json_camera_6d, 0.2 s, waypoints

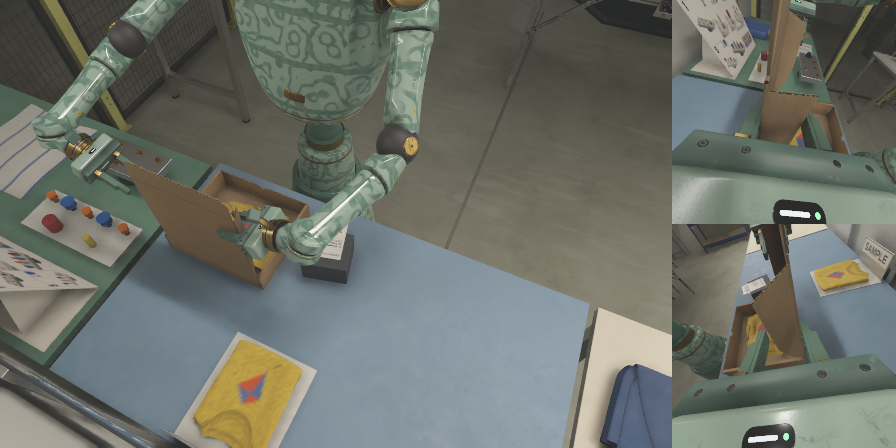R -481 -101 1064, 82 55 12, -44 76 -48, 44. L -234 2 992, -84 -16 52, 45 -75 49, 46. Base. Camera 1060, -3 -56 -83
{"right": {"position": [-0.481, -0.101, 1.064], "rotation": [0.360, -0.345, -0.867, -0.436, 0.759, -0.483], "gripper": 0.044}, "left": {"position": [-0.234, 0.002, 0.992], "rotation": [-0.314, -0.645, -0.697, 0.449, -0.748, 0.489], "gripper": 0.046}, "base": [0.000, 0.000, 0.000]}

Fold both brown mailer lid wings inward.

{"right": {"position": [-0.485, -0.097, 1.063], "rotation": [0.339, -0.357, -0.870, -0.436, 0.760, -0.482], "gripper": 0.044}, "left": {"position": [-0.233, 0.003, 0.993], "rotation": [-0.270, -0.636, -0.723, 0.449, -0.747, 0.490], "gripper": 0.043}, "base": [0.000, 0.000, 0.000]}
